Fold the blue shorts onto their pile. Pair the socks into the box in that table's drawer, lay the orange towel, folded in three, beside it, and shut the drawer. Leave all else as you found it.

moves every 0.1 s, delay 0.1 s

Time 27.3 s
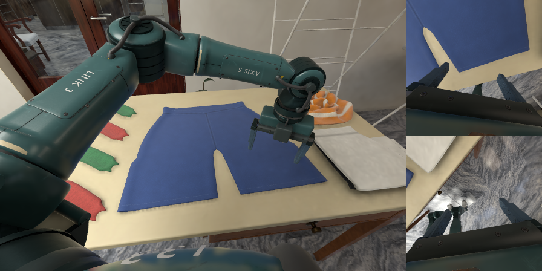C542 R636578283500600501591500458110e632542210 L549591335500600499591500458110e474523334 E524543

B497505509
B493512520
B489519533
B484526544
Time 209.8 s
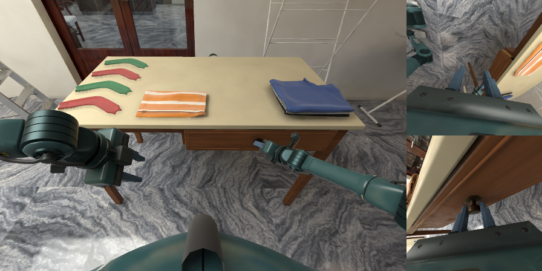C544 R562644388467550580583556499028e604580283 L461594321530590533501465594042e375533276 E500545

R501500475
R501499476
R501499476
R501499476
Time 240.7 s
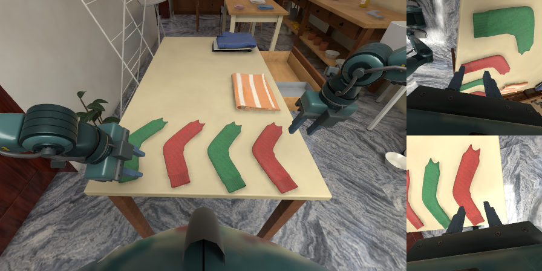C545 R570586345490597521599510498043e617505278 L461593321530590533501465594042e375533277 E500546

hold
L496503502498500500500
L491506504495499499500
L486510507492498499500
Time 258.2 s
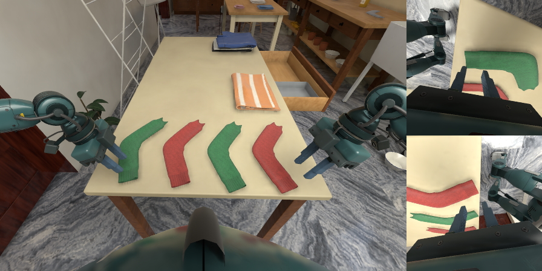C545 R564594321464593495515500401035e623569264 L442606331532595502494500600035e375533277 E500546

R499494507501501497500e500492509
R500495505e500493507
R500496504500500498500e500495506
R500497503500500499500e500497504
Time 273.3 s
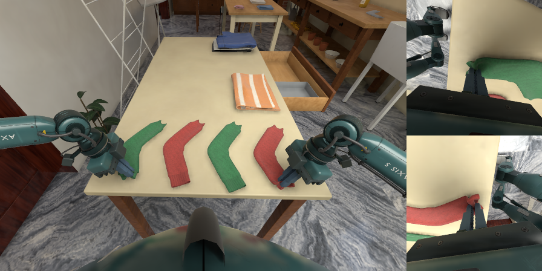C545 R559617323467594496514500401006e620574264 L446618331532595502494500600003e377537281 E500546

R500502500500500499495 L500503500499500500495
hold
hold
R500503500
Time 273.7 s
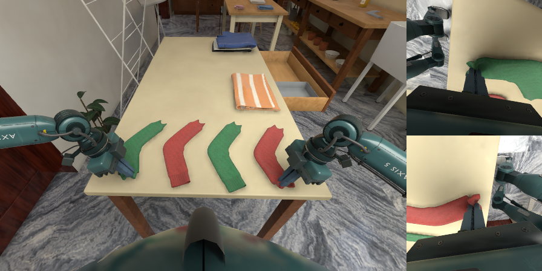C545 R559617323468595496514500401003e620574264 L446618331533595502494500600003e377537282 E500546

hold
hold
R500502500
hold
hold
R500503500
hold
hold
R500502500
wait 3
L500497502501500500500
L499493504503500500500
L499487507505501501500
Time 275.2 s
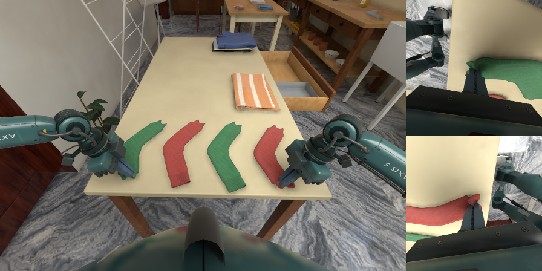C545 R559617323468595496514500401003e620574264 L446617331532595503494499600002e377537281 E500546

L499481510506501501500
L499476513507500500500
L500473516507500500500
L501472518506500501500
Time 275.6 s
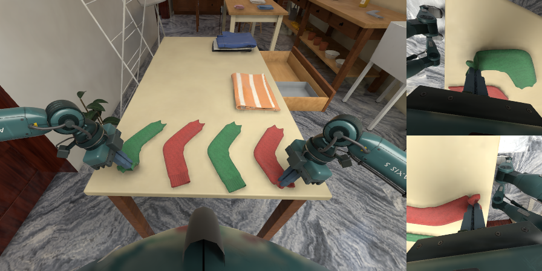C545 R559617323468595496514500401003e620574264 L445609335532594511494490599002e376534279 E500546

L501472520505500501500
L500472520505500500500
L500472521505500500500
L501474521505500500500e504488505
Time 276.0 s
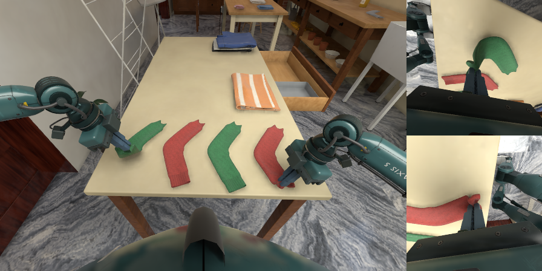C545 R559617323468595496514500401003e620574264 L445597344531593518495482598002e377531281 E500546

L501474522505500500500e504489505
L500474522505500501500e505490506
L500474522505500501500e506493508
L501474522506500500500e505492506
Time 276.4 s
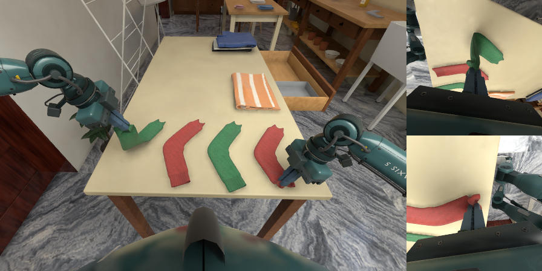C545 R559616323468595496514500401003e620574264 L446585353531592525495476597002e379526283 E500546

L500474523506500500500
L500474523505500501500
L501474522505500501500
L501472521505500500500
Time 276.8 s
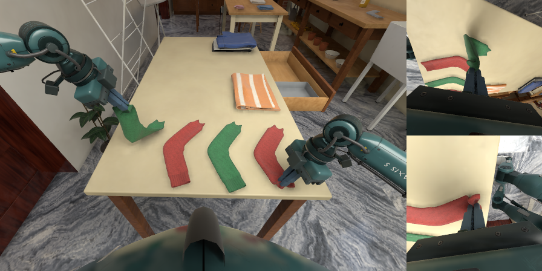C545 R559617323468595496514500401003e620574264 L446576361531590531495469595002e381524286 E500546

L501471521504500500500
L503469522504499500500
L506468522504499500500
L508467522504500500500
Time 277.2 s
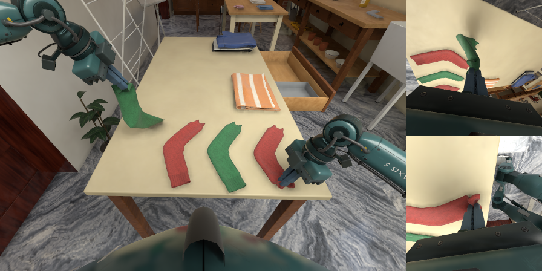C545 R559617323468595496514500401003e620574264 L447561372530588537494463593002e387519291 E500546

L509469521503500501500
L510472520504500501500
L512477518504499500500
L513484516503499500500
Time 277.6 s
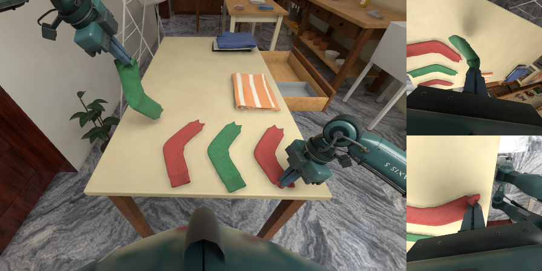C545 R559617323468595496514500401003e620574264 L451550379530586541495459591002e392516295 E500546

L515490513503499500500e515491510
L520494511503499500500
L525496510502498500500
L530497509
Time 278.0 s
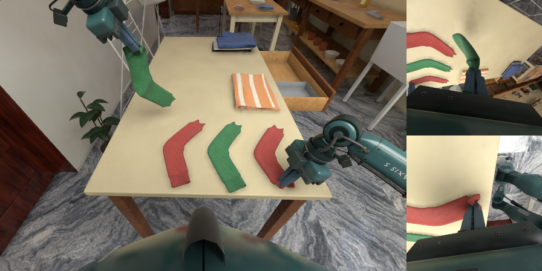C545 R559617323468595496514500401003e620574264 L459545385529584545493455589002e401512301 E500546

L534498508502498500500
L537498507502498500500
L538498507502498501500
L539498506
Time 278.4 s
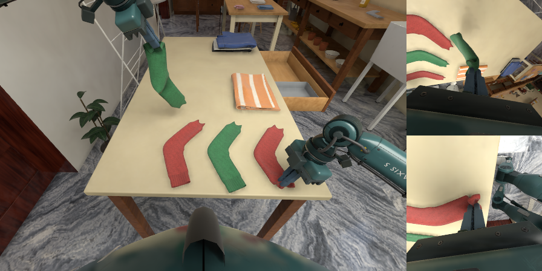C545 R559617323468595496514500401003e620574264 L474544388528584547491453588002e412510306 E500546

L539499504502499500500
L537500503502498500500
L535501503
L534501503
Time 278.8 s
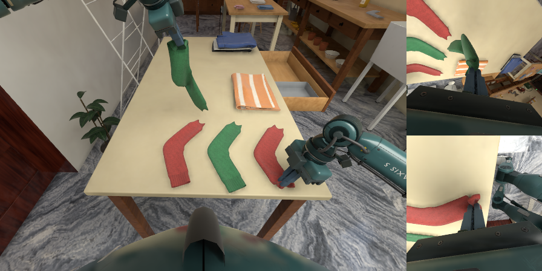C545 R559617323468595496514500401003e620574264 L490543390526583549489452587002e424508310 E500546

L534503503500499499500e529497505
L534504502500498499500
L533505501501498500500
L529506501
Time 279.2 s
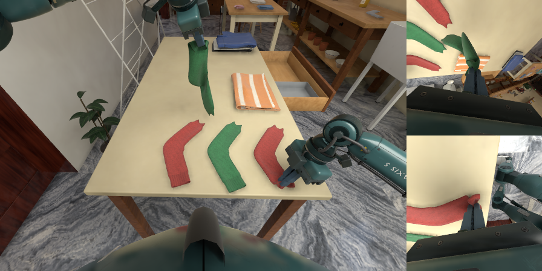C545 R559617323468595496514500401003e620574264 L504544391526583550487452587002e437507312 E500546

L524506501500499500500
L518504501
L513503500
L507501500
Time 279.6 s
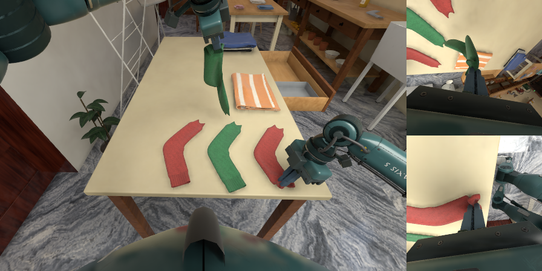C545 R559617323468595496514500401003e620574264 L514547391525583550486452587002e444509313 E500546

hold
L500500501
hold
hold
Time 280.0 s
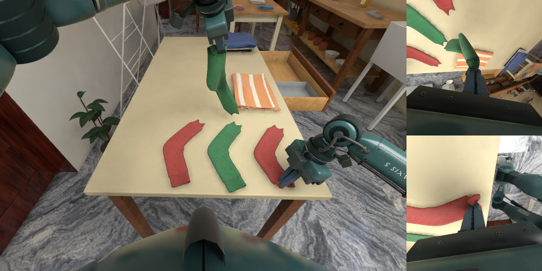C545 R559617323468595496514500401003e620574264 L515547391525583550486452587002e445509313 E500546

hold
hold
hold
hold
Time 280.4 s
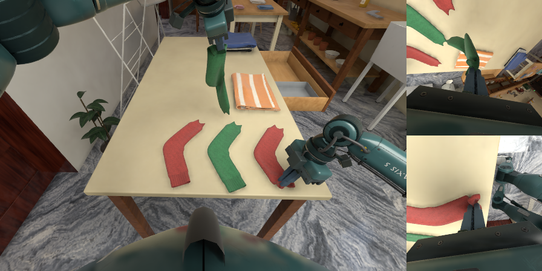C545 R559617323468595496514500401003e620574264 L515547391525583550486452587002e445509313 E500546

hold
hold
hold
hold
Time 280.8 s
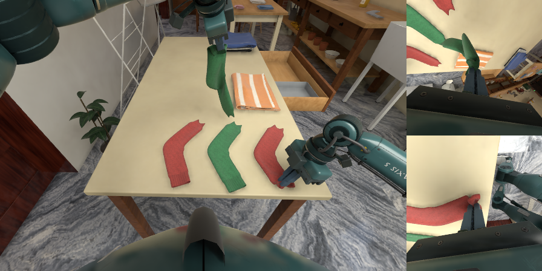C545 R559617323468595496514500401003e620574264 L515547391525583550486452587002e445509313 E500546

hold
hold
hold
hold
